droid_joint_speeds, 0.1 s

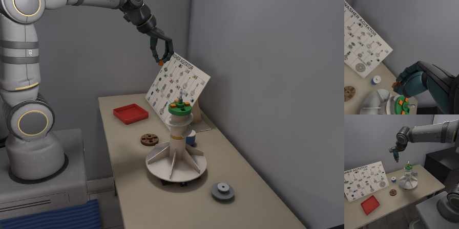R joints -18 -2 14 100 -22 51 40, 453 198 383, 0 0 -100, 100 3 0, 8, tips 12 29 104, 18 50 105, 4 51 105. Torso joints 499. Base. Camera 193 -678 657, 30 83 -47, 95 -31 5

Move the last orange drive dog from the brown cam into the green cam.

[0.28, -0.16, -0.43, 0.15, 0.50, -0.18, -0.91, 1.00, 0.000, 0.000, 0.000, 0.000, 0.000, 0.000, 0.000, 0.000, 0.000, 0.000, 0.000, 0.000, 0.00]
